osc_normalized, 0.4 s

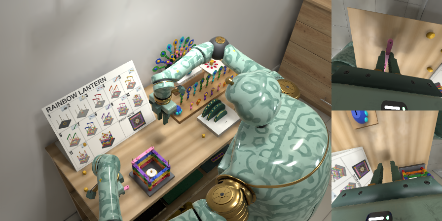R 496 -58 135, 0 1 -100, -96 27 0, 22. L 504 282 37, 0 0 -100, 92 -38 0, 11. Base. Camera 55 659 1166, 33 -56 -76, -86 -51 0

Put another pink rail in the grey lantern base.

[-0.124, -0.560, 0.076, 0.005, -0.004, -0.001, 0.17, -0.098, -0.118, 0.498, -0.003, -0.009, 0.023, 1.00, 0.000, 0.000, 0.000]
